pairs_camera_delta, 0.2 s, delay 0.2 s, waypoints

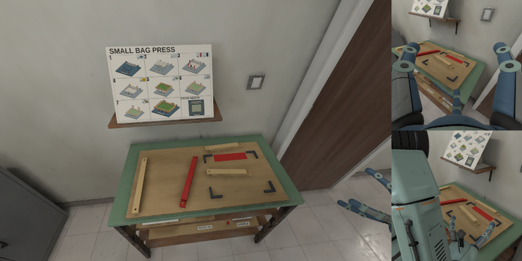R 499 195 474, -63 -46 63, 73 -7 68, 142, tips 0 -82 147, 71 41 147, -71 41 147. Base. Camera 741, 0 -75 -66

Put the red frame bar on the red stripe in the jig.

position x=-14 y=+0 z=+12 rotation rx=-4.6 ry=-3.7 rz=-0.8 grip=-20 thumb thumb_x=+0 thumb_y=+13 thumb_z=+0 index index_x=-12 index_y=-6 index_z=+0 middle middle_x=+12 middle_y=-6 middle_z=+0 | base forward=+0 left=+0 turn_left=+0.0
